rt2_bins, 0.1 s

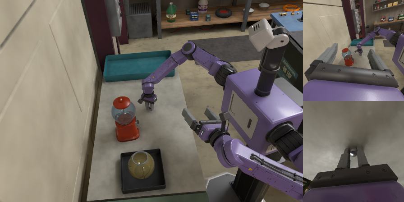R 426 -539 14, 0 0 -100, 69 -72 0, 25. L 413 78 558, 7 -99 -7, -92 -4 -38, 94. Base. Camera 735 632 1222, -19 -70 -69, -95 32 -6

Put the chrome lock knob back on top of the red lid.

0 129 128 130 128 128 142 215 128 128 128 128 128 128 0 128 128 128
